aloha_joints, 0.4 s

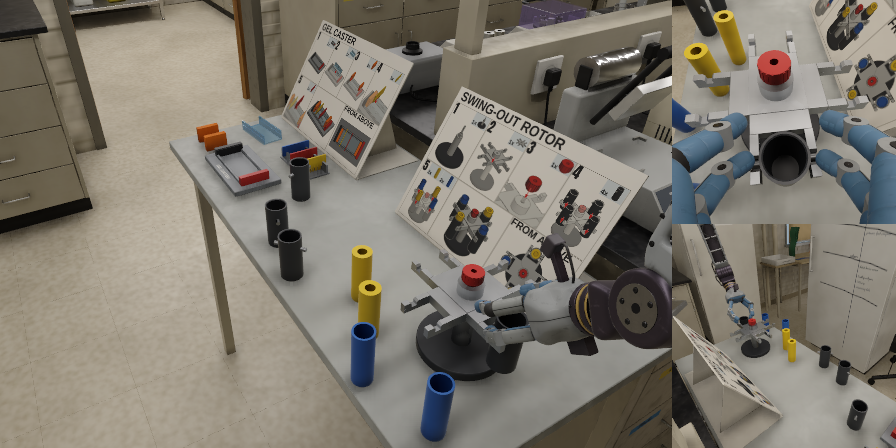R joints -28 38 132 95 -47 75, 647 34 148, 40 -61 -68, -83 -55 0, 58, tips 18 -37 147, 18 37 147, -18 36 146, -18 -34 146. Torso joints 549. Base. Camera 792 602 680, 14 -80 -58, -99 -17 0
[-0.486, 0.655, 2.300, 1.653, -0.816, 1.308, 0.46, 0.018, -0.037, 0.147, 0.018, 0.037, 0.147, -0.018, 0.036, 0.146, -0.018, -0.034, 0.146, 0.549, 0.000, 0.000, 0.000]

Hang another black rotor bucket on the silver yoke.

[-0.451, 0.552, 2.321, 1.657, -0.777, 1.245, 0.58, 0.018, -0.046, 0.147, 0.018, 0.046, 0.147, -0.018, 0.046, 0.146, -0.018, -0.046, 0.147, 0.549, 0.000, 0.000, 0.000]
